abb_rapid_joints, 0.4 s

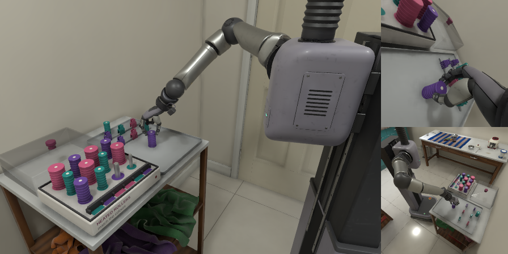R joints 116 57 27 105 46 24 -107, 514 -251 66, 0 0 -100, 99 13 -1, 27, tips 13 20 104, 20 58 105, 5 59 105, -8 34 53. Torso joints 812. Base. Camera 201 563 521, 17 -88 -45, -98 -19 1
MoveAbsJ [116.5,56.8,27.4,104.7,46.0,23.6,-107.5], vmax, fine, tool0;
g_MoveTo 26.5;
Set_thumb [12.9,19.8,104.3];
Set_index [20.1,58.3,105.3];
Set_middle [5.5,59.5,105.2];
Set_ring [-8.2,34.0,52.7];
Set_torso [812.4];
Set_base [0.0,0.0,0.0];

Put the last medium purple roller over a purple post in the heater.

MoveAbsJ [120.0,56.7,25.3,105.9,48.8,23.7,-109.3], vmax, fine, tool0;
g_MoveTo 11.6;
Set_thumb [14.5,36.9,99.6];
Set_index [19.0,50.1,103.4];
Set_middle [4.5,50.3,102.3];
Set_ring [-8.2,34.0,50.7];
Set_base [-0.1,0.1,0.0];
